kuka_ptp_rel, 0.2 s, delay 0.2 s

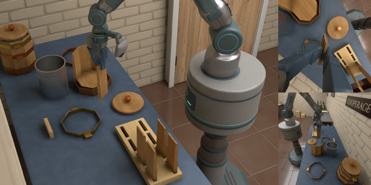R joints 9 29 106 1 45 -63, 549 -75 262, 0 1 -100, -80 60 1, 8. Torso joints 266. Base. Camera 607 1327 1247, -12 -77 -63, -99 16 -1

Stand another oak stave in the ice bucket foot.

PTP_REL {A1 2.35, A2 2.44, A3 -4.47, A4 0.20, A5 2.03, A6 -16.14}
GRIP(0.3)
